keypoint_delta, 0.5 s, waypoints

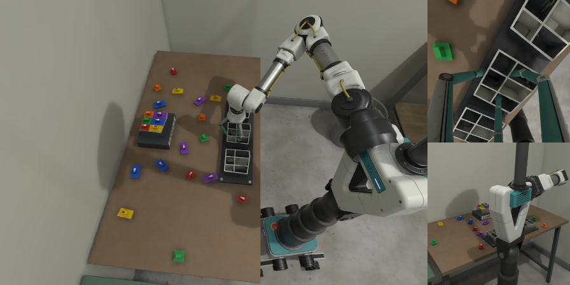R 108 1037 654, 2 100 0, 100 -2 -9, 55, tips 0 -40 199, 27 15 199, -27 14 199. Base. Camera 1946, 0 86 50, 100 0 0

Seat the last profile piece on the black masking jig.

R500498500496501500505500499t500499500i501500500m499500500 B500500500
